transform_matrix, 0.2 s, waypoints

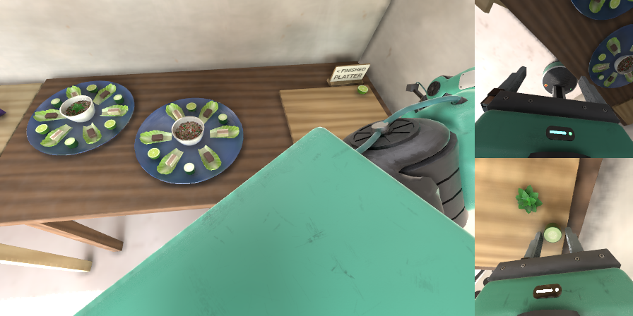R 90 -794 39, 0 -1 -100, -33 -94 0, 48. L 609 201 351, 0 0 -100, 0 -100 0, 110. Head -40 58. Camera 106 -47 642, 40 -34 -85, -64 -77 0
right matrix: 0.944 -0.330 0.005 0.090 -0.330 -0.944 -0.006 -0.794 0.006 0.004 -1.000 0.039; gripper: 0.048
left matrix: 1.000 0.000 -0.002 0.609 0.000 -1.000 0.002 0.201 -0.002 -0.002 -1.000 0.351; gripper: 0.110
head: -0.700 1.011

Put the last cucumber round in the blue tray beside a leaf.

right matrix: 0.941 -0.338 0.003 0.089 -0.338 -0.941 -0.006 -0.793 0.005 0.004 -1.000 0.035
left matrix: 1.000 0.001 -0.002 0.609 0.001 -1.000 0.000 0.202 -0.002 0.000 -1.000 0.351
